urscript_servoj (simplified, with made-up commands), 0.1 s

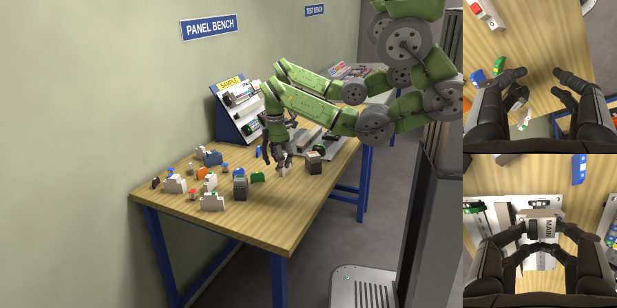R joints 9 -25 77 61 117 151 123, 456 -258 125, 0 0 -100, 97 -26 0, 37, tips 19 -25 146, 18 29 146, -18 4 139, -18 -5 139. L joints -11 -39 87 65 60 -148 28, 415 135 131, 0 0 -100, -73 68 0, 40, tips 18 28 147, 18 -28 146, -18 -28 146, -18 28 146. Torso joints 806. Base. Camera 218 1046 614, 33 -84 -42, -94 -32 -10
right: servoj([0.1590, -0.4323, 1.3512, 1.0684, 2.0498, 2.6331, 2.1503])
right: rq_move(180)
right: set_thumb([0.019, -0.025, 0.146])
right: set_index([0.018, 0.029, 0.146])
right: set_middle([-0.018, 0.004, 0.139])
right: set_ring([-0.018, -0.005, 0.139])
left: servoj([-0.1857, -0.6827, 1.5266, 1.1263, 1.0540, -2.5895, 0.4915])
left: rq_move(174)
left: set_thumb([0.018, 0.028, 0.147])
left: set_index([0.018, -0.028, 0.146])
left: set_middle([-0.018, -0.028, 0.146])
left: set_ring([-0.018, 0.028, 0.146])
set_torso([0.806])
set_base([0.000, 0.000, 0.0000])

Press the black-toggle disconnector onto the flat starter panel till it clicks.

right: servoj([0.1561, -0.4338, 1.3249, 1.0903, 2.0633, 2.6182, 2.1660])
right: rq_move(209)
right: set_thumb([0.018, 0.018, 0.120])
right: set_index([0.018, -0.031, 0.104])
right: set_middle([-0.018, -0.027, 0.114])
right: set_ring([-0.018, 0.027, 0.114])
left: rq_move(173)
left: set_index([0.018, -0.029, 0.146])
left: set_middle([-0.018, -0.029, 0.146])
left: set_ring([-0.018, 0.029, 0.146])
set_base([0.000, 0.000, 0.0002])
